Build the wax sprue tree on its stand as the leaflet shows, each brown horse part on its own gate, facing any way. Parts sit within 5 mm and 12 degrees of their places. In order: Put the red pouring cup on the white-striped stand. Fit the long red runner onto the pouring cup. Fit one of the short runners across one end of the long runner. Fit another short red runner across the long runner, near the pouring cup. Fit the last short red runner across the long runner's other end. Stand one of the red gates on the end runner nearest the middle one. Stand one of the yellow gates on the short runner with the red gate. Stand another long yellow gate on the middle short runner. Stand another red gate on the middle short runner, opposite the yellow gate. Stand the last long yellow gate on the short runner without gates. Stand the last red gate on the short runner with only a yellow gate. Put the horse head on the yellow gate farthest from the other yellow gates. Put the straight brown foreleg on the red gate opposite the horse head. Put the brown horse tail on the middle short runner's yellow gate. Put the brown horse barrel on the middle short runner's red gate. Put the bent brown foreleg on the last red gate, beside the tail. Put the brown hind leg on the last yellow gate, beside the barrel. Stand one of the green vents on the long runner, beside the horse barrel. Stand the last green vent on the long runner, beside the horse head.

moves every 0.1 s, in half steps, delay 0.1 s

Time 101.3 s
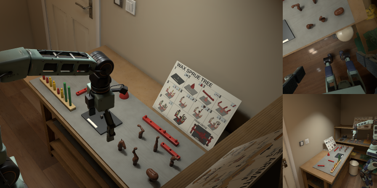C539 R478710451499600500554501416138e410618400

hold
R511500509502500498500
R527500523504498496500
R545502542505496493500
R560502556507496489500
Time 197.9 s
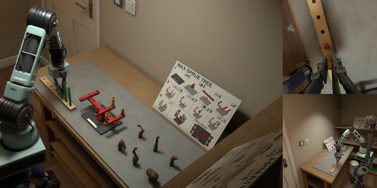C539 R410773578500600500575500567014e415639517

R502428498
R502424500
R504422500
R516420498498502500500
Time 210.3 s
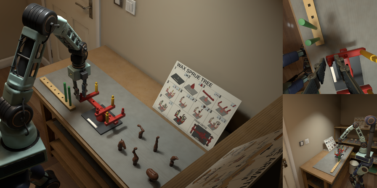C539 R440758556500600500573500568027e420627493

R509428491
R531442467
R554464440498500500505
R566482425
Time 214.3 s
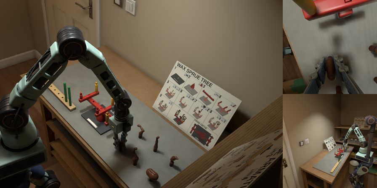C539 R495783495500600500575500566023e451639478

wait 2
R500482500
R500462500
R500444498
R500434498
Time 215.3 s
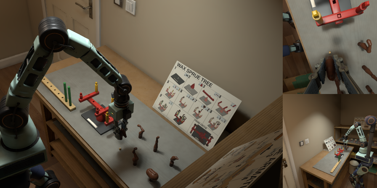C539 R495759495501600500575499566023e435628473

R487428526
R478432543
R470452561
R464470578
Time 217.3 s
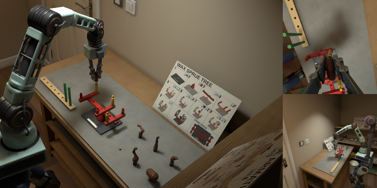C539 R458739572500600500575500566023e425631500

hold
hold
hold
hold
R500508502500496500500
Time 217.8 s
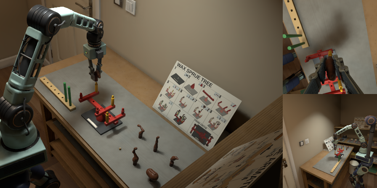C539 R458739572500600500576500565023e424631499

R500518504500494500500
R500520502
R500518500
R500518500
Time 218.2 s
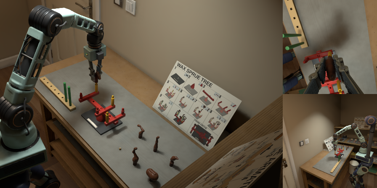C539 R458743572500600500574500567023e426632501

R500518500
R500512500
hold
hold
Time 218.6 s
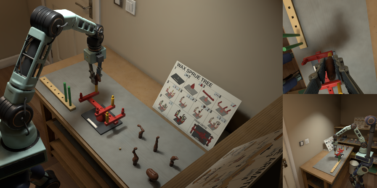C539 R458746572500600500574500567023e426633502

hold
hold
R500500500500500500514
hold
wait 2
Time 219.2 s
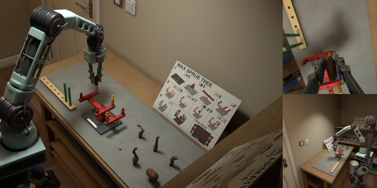C539 R458746572500600500574500567037e426633502

hold
hold
R500480500
R500458500
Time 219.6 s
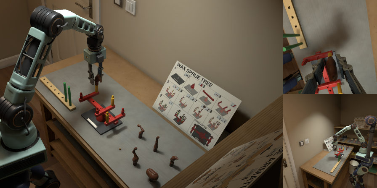C539 R458744572500600500574500567037e426632501

R500438498
R500430500
R500424500
R505428493498500500500
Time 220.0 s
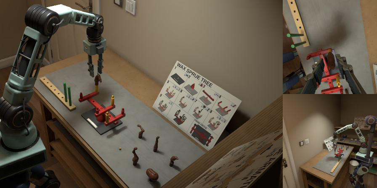C539 R458729572500600501574499567037e423629497

R529454471
R555490448
R570514436
R571526432
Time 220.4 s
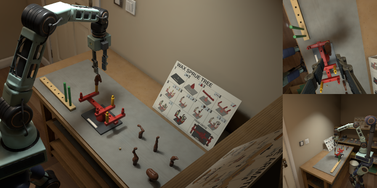C539 R470725561500600500574500567037e423627491

R573532430
R571532430
R571532430
R571532430
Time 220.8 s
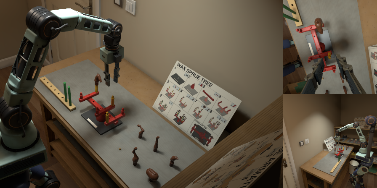C539 R484732547500600500574500567037e429628487

R573532432
R569530432498502500500
R571530432
R573532432
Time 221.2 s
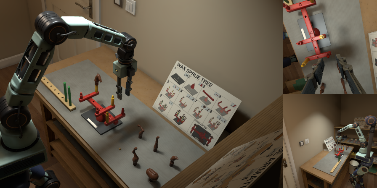C539 R500739532499600500575501566037e437631484

R571532432
R571532430
R571530432
R571530432500502498500
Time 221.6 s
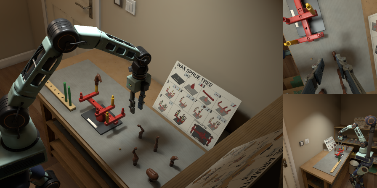C539 R516746517499600500575501566037e446636481

R571532430
R571532432
R564528439
R555524446
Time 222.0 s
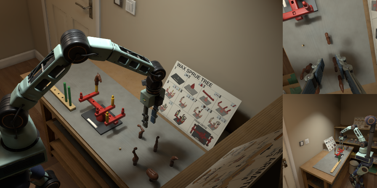C539 R533753501499600500575500566037e457643476

R540518462
R529514473
R515508486
hold
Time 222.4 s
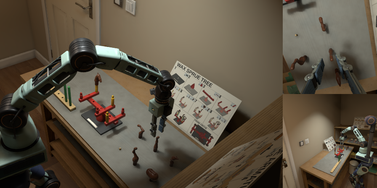C539 R538756496500600500575500566037e462647474

hold
R502518502
R502540504
R503560506
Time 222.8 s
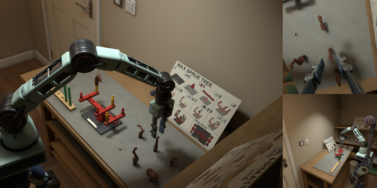C539 R538761496500600500575500566037e463649474

R502570504
R500578502
R500578500
R500566500e519530512
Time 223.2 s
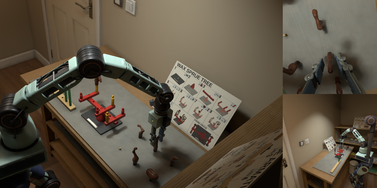C539 R538778496500600500575500566037e469657475

R500550500
R500534502
R500522500
R502510500
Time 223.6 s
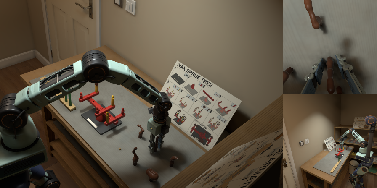C539 R538785496500600500575500566037e471661477

hold
hold
R498500500500500500463
hold
R500500500
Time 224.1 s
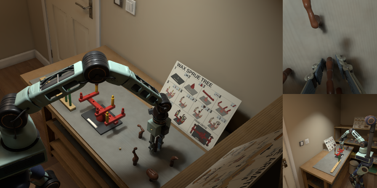C539 R538785496500600500575500566028e471661477

hold
hold
hold
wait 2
R500482500
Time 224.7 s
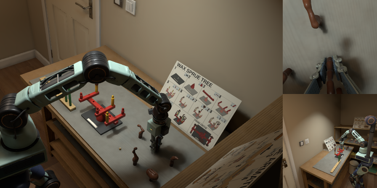C539 R538785496500600500575500566018e471661477

R500462500
R500444500
R500432500
R498426500
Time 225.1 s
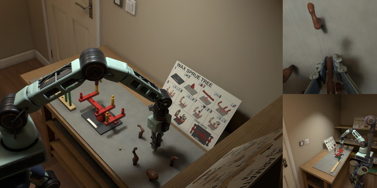C539 R538776496500600500575500566018e467655476

R496422502
R485424508
R471426515
R453440529
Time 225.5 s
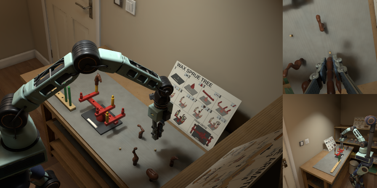C539 R536759498501600500575499566018e460646475

R438456541
R425474548
R417488551
R413494551
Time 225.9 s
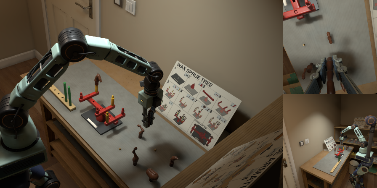C539 R519750508501600500575500566018e448636478

R411496554
R411496554
R413496553
R415496553
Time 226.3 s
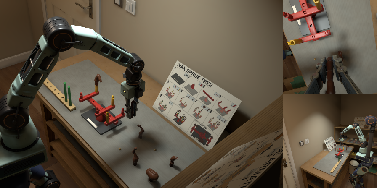C539 R499749520501600500575500566018e437630481

R413496553500498502500
R411496554
R413496553
R415494551
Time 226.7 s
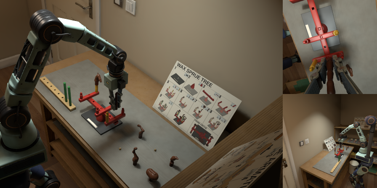C539 R480749532501600499575500566018e428626483

R413494553
R413496553
R415496553
R413496553502500502500
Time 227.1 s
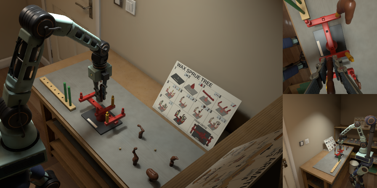C539 R461747543500600499575500566018e421624486

R413496553
R423496548
R434498539
R453504527
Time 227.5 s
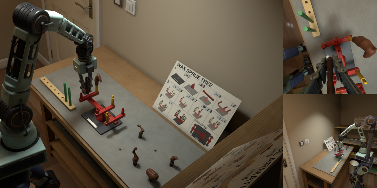C539 R445747553500600500575500566018e416624489

R470510519
R487508509
hold
hold
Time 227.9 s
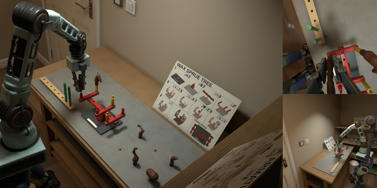C539 R440748556500600500575500566018e416625490

hold
R502508500
R506516497
R504520498500498500500
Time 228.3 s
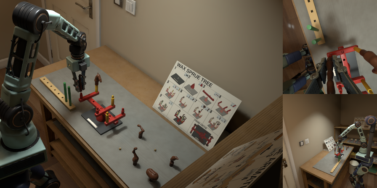C539 R440750556500600500575500566018e417625491

R502520498
R502520498
R502520498
hold
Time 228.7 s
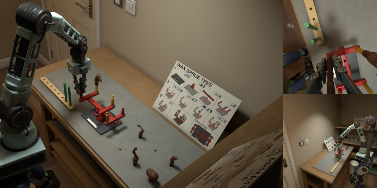C539 R441754555500600500574500567018e419626493

R500504500
hold
hold
hold
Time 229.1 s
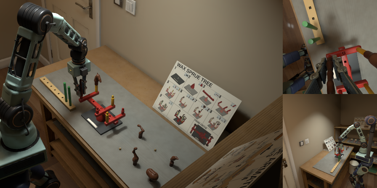C539 R441755555500600500574500567018e419626493

R500498500500500500513
hold
hold
hold
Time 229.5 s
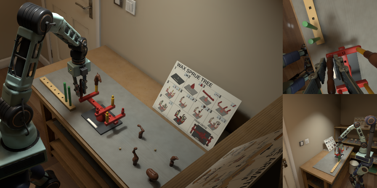C539 R441755555500600500574500567031e419626493

hold
hold
R500480500
R500456498
R500436498
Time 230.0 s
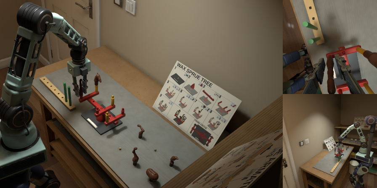C539 R441750555500600500574500567031e417625490

R500426500
R500420500
R502418500
R504420498
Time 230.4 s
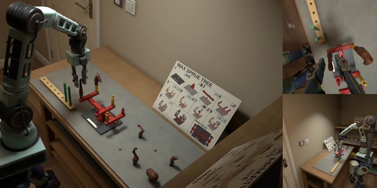C539 R441735555500600500574500567031e411621483

R511426493498502500500
R537454474
R566484455
R578512443
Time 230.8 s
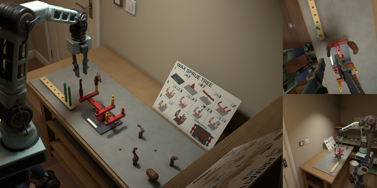C539 R446722551500600500575500567031e408620478

R584526441
R584532439
R584534441500500498503
R584534441500500498503
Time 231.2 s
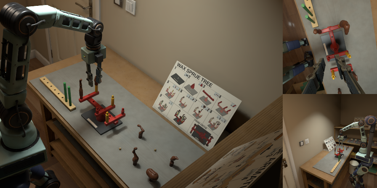C539 R465727538499600500575500566031e414621477

R584532441
R586532441
R586532439498500498500
R586532439
